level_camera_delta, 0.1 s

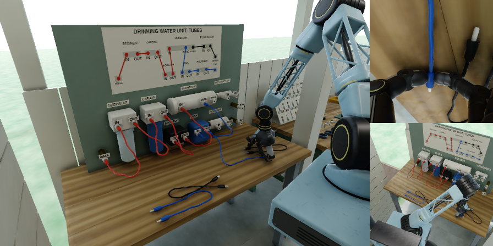R 417 632 972, 12 99 2, -15 -1 99, 8, tips 0 -18 157, 30 127 154, 0 13 159, -30 123 159. Base. Camera 636, -1 39 92, 100 3 0

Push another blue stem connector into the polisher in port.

R500485501500499500492t500516491i500502498m500476485r500501500
